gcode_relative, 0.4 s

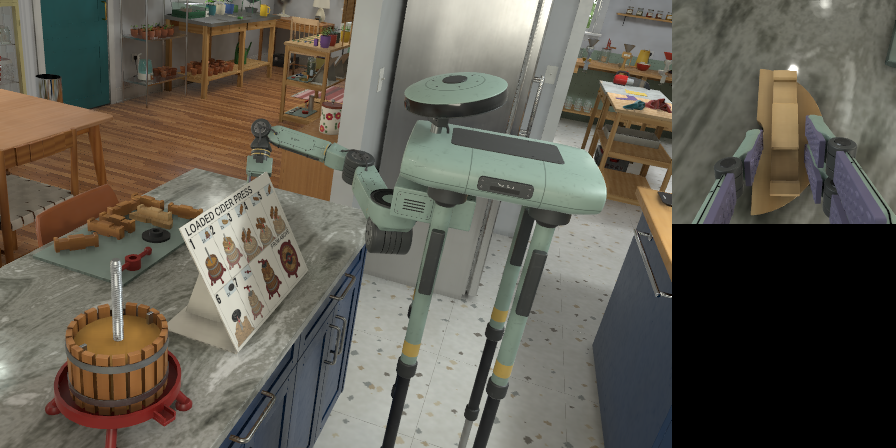R 692 -258 45, -16 57 -81, 96 28 0, 36. Base. Camera 133 1447 808, 15 -90 -41, -97 -22 13

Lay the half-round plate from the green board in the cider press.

G91 G1 X1.1 Y0.5 Z27.2 A0.0 B0.0 C-0.5 S35.6
